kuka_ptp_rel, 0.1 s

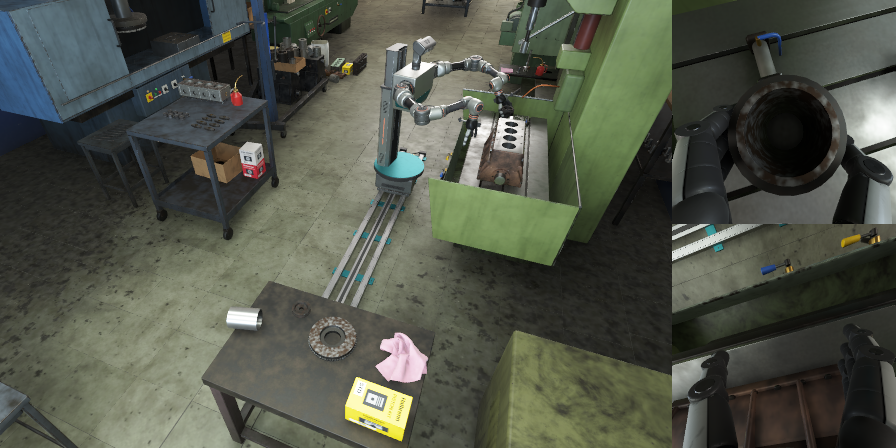R joints 89 47 -82 104 91 -98 -33, 606 -290 184, 0 0 -100, 0 100 0, 126, tips 0 -75 145, 23 74 147, 0 74 147, -23 74 147. L joints 97 51 -100 90 -107 58 -54, 696 294 168, 57 -5 -82, -15 -99 -4, 89, tips 0 57 144, 23 -46 147, 0 -50 147, -23 -47 146. Torso joints 467. Base. Camera 1208 -2751 1453, -43 63 -64, 83 56 -1

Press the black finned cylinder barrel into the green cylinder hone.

R: PTP_REL {A1 0.00, A2 -0.04, A3 -0.01, A4 -0.05, A5 0.00, A6 -0.01, A7 -0.01}
L: PTP_REL {A1 0.12, A2 0.01, A3 0.09, A4 -0.05, A5 0.17, A6 0.16, A7 -0.14}
L: GRIP(75.7)
L: SET_thumb({thumb_x 0.0, thumb_y 15.0, thumb_z -1.0})
L: SET_index({index_x 0.0, index_y -7.0, index_z 0.0})
L: SET_middle({middle_x 0.0, middle_y -7.0, middle_z 0.0})
L: SET_ring({ring_x 0.0, ring_y -6.0, ring_z 0.0})
